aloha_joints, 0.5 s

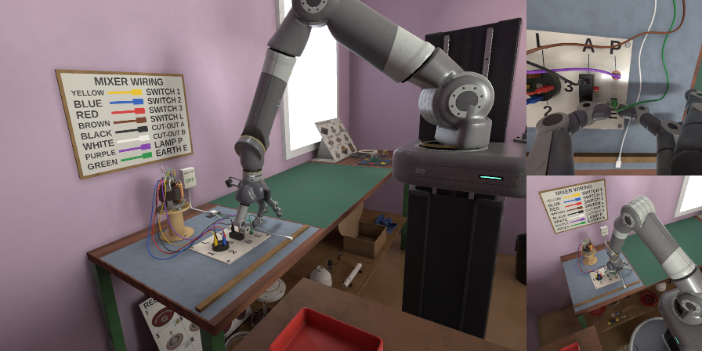R joints 58 46 -10 110 0 21 98, 250 -500 27, -3 -14 -99, -99 -11 5, 9, tips 0 -17 158, 30 118 163, 0 15 160, -30 119 161. Torso joints 791. Base. Camera 865 135 424, -71 -66 -25, -67 74 -7
[1.019, 0.795, -0.172, 1.924, 0.008, 0.368, 1.710, 0.06, 0.000, -0.017, 0.158, 0.030, 0.118, 0.163, 0.000, 0.015, 0.160, -0.030, 0.119, 0.161, 0.791, 0.000, 0.000, 0.000]

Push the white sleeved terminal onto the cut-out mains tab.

[1.006, 0.761, -0.179, 1.956, 0.008, 0.370, 1.712, 0.06, 0.000, -0.017, 0.158, 0.030, 0.124, 0.157, 0.000, 0.015, 0.161, -0.030, 0.125, 0.157, 0.791, 0.000, 0.000, 0.000]
